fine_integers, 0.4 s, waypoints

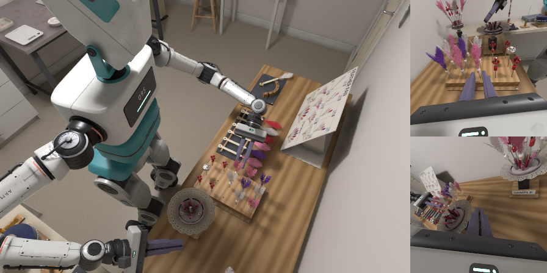R 375 -346 150, 74 44 -51, 10 -82 -56, 4. L 499 34 85, -9 -88 -47, -99 10 0, 20. Base. Camera 516 -488 1006, -18 55 -82, 96 29 -1
37492,-34633,15018,-23103,2006,-10667,384,49905,3374,8497,14678,-16197,8764,1993,0,0,0

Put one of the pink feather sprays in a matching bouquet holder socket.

37620,-37410,14224,-22250,5965,-10795,692,49912,3382,8484,14684,-16195,8761,1993,6,1,-1
